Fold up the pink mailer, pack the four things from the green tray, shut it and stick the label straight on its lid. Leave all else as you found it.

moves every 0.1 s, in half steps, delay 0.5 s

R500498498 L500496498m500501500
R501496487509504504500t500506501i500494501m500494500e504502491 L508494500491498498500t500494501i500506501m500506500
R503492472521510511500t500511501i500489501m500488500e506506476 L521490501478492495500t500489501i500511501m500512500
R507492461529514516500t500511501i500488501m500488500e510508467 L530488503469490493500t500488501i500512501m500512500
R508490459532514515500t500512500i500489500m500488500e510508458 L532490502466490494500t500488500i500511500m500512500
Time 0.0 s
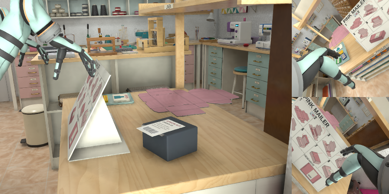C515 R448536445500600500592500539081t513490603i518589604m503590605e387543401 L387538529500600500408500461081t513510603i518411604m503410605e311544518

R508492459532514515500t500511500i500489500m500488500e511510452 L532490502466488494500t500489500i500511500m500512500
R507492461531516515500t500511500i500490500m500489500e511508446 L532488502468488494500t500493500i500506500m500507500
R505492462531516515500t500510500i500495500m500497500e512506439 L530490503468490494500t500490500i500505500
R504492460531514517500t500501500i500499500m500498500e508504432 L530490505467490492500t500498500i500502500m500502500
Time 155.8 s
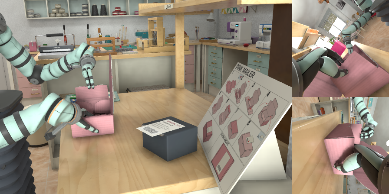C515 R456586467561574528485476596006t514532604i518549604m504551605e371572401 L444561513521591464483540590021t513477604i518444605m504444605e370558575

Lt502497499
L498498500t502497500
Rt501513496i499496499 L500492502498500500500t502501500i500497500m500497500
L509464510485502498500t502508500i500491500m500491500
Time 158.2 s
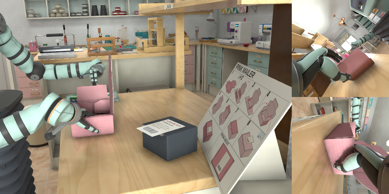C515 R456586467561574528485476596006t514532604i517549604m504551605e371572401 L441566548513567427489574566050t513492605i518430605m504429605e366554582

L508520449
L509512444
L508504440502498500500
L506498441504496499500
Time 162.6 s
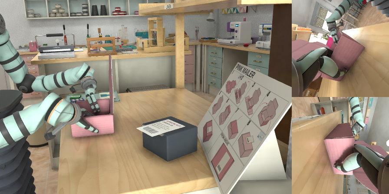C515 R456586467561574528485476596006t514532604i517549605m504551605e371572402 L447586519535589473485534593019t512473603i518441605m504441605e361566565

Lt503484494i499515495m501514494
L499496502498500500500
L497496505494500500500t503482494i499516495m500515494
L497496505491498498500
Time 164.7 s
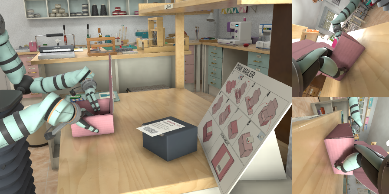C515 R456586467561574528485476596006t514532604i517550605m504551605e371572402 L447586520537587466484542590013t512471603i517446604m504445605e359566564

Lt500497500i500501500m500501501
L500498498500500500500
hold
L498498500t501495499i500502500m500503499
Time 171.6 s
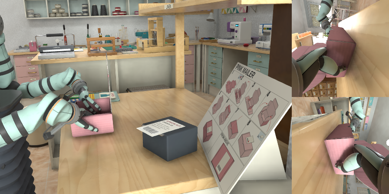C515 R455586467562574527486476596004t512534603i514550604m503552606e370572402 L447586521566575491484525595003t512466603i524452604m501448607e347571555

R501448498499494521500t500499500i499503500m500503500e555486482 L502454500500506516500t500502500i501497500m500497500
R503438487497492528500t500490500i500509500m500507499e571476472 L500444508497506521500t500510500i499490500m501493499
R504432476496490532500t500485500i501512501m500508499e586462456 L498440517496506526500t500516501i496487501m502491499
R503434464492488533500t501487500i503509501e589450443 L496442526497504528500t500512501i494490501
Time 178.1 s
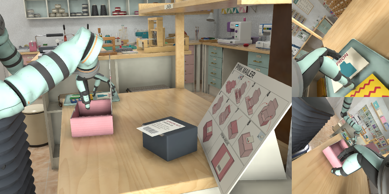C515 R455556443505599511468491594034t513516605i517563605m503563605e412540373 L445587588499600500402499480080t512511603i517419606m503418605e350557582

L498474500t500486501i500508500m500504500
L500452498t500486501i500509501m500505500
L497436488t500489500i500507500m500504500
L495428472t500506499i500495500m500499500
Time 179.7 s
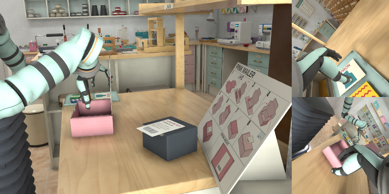C515 R455556444505599511468491594034t513516605i517563605m503563605e412540373 L444573580500600500402500481065t513499605i518422606m503422605e353556583

L499524513
L499526504500500500500
L498526500
L498522500
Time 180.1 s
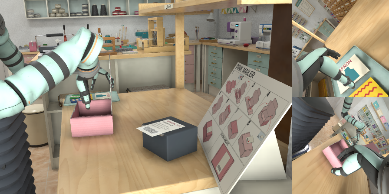C515 R455556444505599511468491594034t513516605i517563605m503563605e412540373 L444578585500600500402500481081t513510603i518412604m503411605e351556584

L500516500
L500508498
hold
Lt501498501
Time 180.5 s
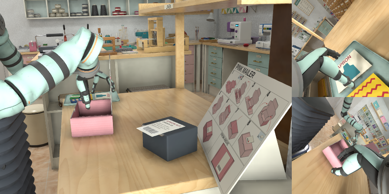C515 R455556444505599511468491594034t513516605i517563605m503563605e412540373 L444584588500600500402500481081t513510603i518411604m503411605e349557583

Lt502498501
Lt502497501
L500504502
L504502501t503497501
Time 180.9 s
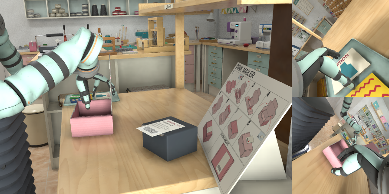C515 R455556443505599511468491594034t513516605i517563605m503563605e412540373 L444587587499600500402499481081t512512603i518411604m503411605e350557582

L502502501t502495502
hold
Lt502492503
hold
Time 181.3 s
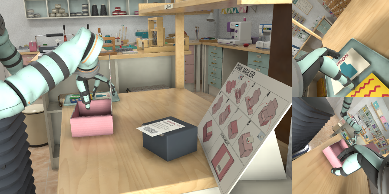C515 R455556443505599511468491594034t513516605i517563605m503563605e412540373 L445587588499600500402499481081t512512603i518411604m503411605e350557582

Lt501492503i500501501m500501500
L500496498t500492502i500504501
L500492498t500489503i500507502m500503500
Lt500498501i500499500m500501500
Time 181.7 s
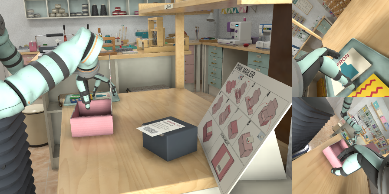C515 R455556443505599511468491594034t513516605i517563605m503563605e412540373 L445587588499600500402499481081t513514602i518411604m503411605e351557582

hold
L496500499m500499500
L496506499
hold
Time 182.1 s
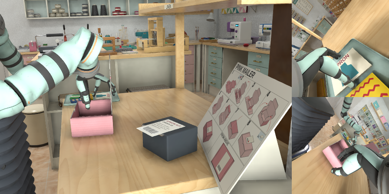C515 R455556443505599511468491594034t513516605i517563605m503563605e412540373 L445587588499600500402499481081t513509604i518416606m503412605e351557582

L498500500
hold
hold
Lt500495501i500502500m500502500
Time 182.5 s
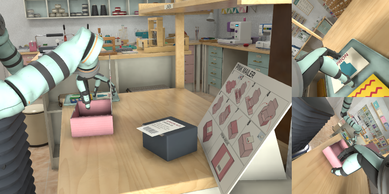C515 R455556444505599511468491594034t513516605i517563605m503563605e412540373 L445587588500600500402500481081t513508604i518414605m503413605e350557582

Lt500493501i500507500m500508500
Li500509500m500510500
Lt500496500i500506499m500505500
Lt500501500i500494499m500504500
Lt500493501i500501501m500501500
Lt500486502i500507501m500503500
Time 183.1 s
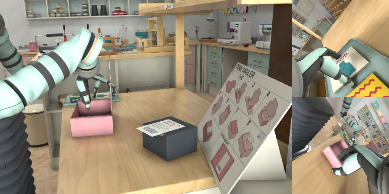C515 R455556444505599511468491594034t513516605i517563605m503563605e412540373 L445588588500600500402500481081t513508604i518414605m503413605e350558582

Lt500480501i500513501m500505500
Lt500482501m500506500
Lm500507500
L500494500
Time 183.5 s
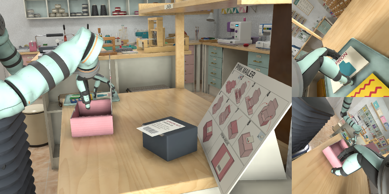C515 R455556444505599511468491594034t513516605i517563605m503563605e412540373 L445588588500600500402500481073t513505604i518419605m503419605e350558582

L498476499i499511501
L497452497
L497432488
L496426474
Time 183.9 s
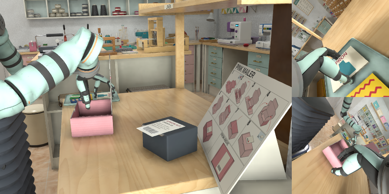C515 R455556444505599511468491594034t513516605i517563605m503563605e412540373 L445588588500600500402500481070t513502605i518420605m503419605e350558582

L492442444500502500500e517500496
L489464414e518514481
L487476398498504500500e520518474
L486480392e525522469
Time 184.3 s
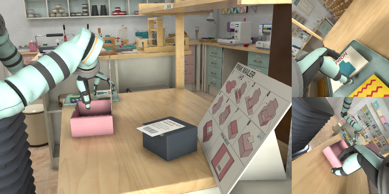C515 R455556444505599511468491594034t513516605i517563605m503563605e412540373 L445583587500600500402500481070t513502605i518420605m503419605e350556583

L485482390500504500500e530522462
L487484390
L489484391498504500500
L494486392
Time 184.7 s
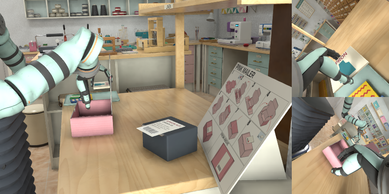C515 R455556444505599511468491594034t513516605i517563605m503563605e412540373 L444571576500600500402501481070t513502605i517420605m503419605e353556583

L502490392
L508496393500502502500
L513498394500504502500
L517498393498504500500e547502431
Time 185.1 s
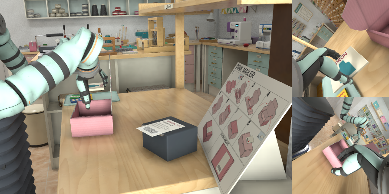C515 R455556443505599511468491594034t513516605i517563605m503563605e412540373 L441568552501600501401501484070t513502605i517420605m503419605e359561575

L517498393e555486455
L515500393e566472477
L513508404498502499500e568464491
L513516420e562462499
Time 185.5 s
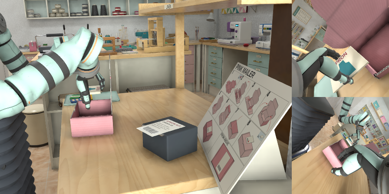C515 R455556443505599511468491594034t513516605i517563605m503563605e412540373 L442566528500600500401500485070t513502605i517420605m503419605e369565560

L507510455498502500500e540472502
hold
L497498503
hold
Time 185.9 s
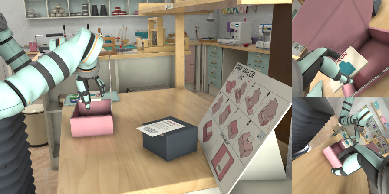C515 R455556443505599511468491594034t513516605i517563605m503563605e412540373 L446567503500600500401500487070t513502605i517420605m503419605e382563548

L499502502
L500534502
L500566502
L499568502e492498527
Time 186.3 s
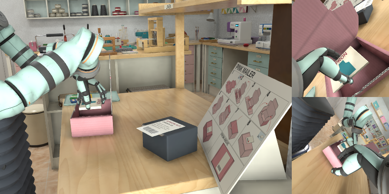C515 R455557443505599511468491594034t513516605i517563605m503563605e412540373 L448569492500600500401500488070t513502605i517420605m503419605e390558548

L497556503e495498522
L497538503
L499522502
L499510502
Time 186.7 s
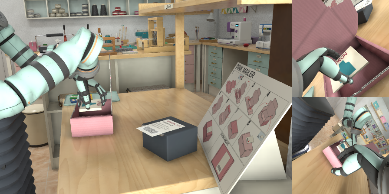C515 R455556443505599511468491594034t513516605i517563605m503563605e412540373 L448573492500600500401500488070t513502605i517420605m503419605e390558549

hold
hold
hold
hold
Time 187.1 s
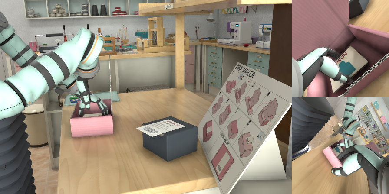C515 R455557443505599511468491594034t513516605i517563605m503563605e412540373 L448586492500600500401500488070t513502605i517420605m503419605e388558553

hold
hold
L499496502
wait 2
Lt500488501i500508501m500505500
Lt500496500i500503500m500502500
Lt500501500i500499500m500499500
Lt500501500i500498500m500498500
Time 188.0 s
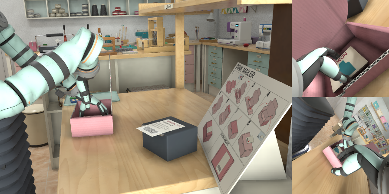C515 R455556443505599511468491594034t513516605i517563605m503563605e412540373 L448588493500600500401500488070t513502605i517420605m503419605e388558554

Lt500501500i500498500m500498500
Lt500502500i500498500m500497500
Lt500504500i500495500m500495500
hold
Lt500502500
Lt500501500
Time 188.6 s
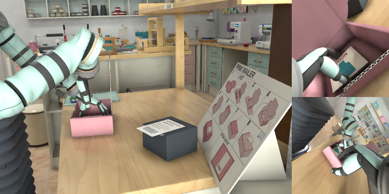C515 R455556443505599511468491594034t513516605i517563605m503563605e412540373 L448588493500600500401500488074t513504604i517417605m503417605e388558554

hold
Lt500501500
hold
hold
L498492500
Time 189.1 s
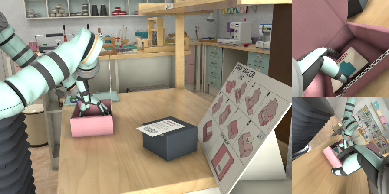C515 R455556443505599511468491594034t513516605i517563605m503563605e412540373 L448588493500600500401500488081t512509604i518412605m503412605e388558554

L498470500
L499446502
L497422505e513496484
L495412514e515494486
L492430541502508500500
L486456569502518500500
L480478594500524500500
L479490608500526500500
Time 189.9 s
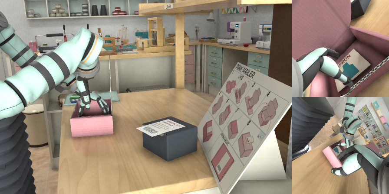C515 R455557443505599511468491594034t513516605i517563605m503563605e412540373 L449582493500600499401500488081t512509604i518412605m503412605e388558553

L480494610500528500500
L479496608500528500500
L477496607500526500500
L477498598500526502500
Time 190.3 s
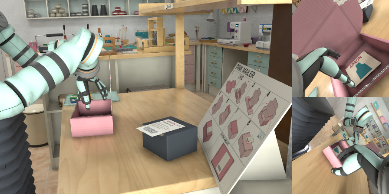C515 R455557443505599511468491594034t513516605i517563605m503563605e412540373 L447567501500600500400500495081t512509604i518412605m503412605e388556558

L473500581500532502500
L470502563502536500500
L467504551502536500500
L466506546500536500500
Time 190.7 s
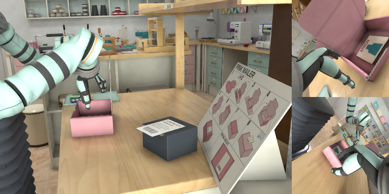C515 R455556444505599511468491594034t513516605i517563605m503563605e412540373 L442566525500600499401500516081t512509604i517412605m503412605e375549582

L465506544500538500500e453474520
L465506544500538500500e459476516
L465506544500538502500e467476514
L465506544500538502500
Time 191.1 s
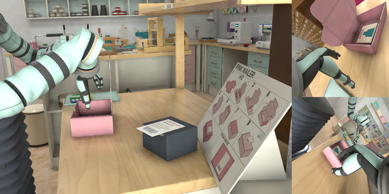C515 R455556444505599511468491594034t513516605i517563605m503563605e412540373 L437567543500600500408500540081t512509604i517412605m503412605e359540597

L465506544500538500500
L465506544502538500500
L464506544502538501500
L465510542500536502500
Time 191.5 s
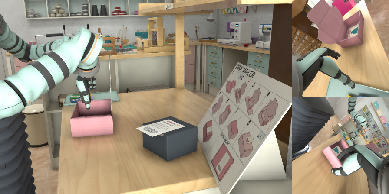C515 R455556444505599511468491594034t513516605i517563605m503563605e412540373 L429568553501600499423501564081t512509604i517412605m503412605e347533602

L473528533500530500500
L481544523502522501500
L489530513502512501500
L495508503
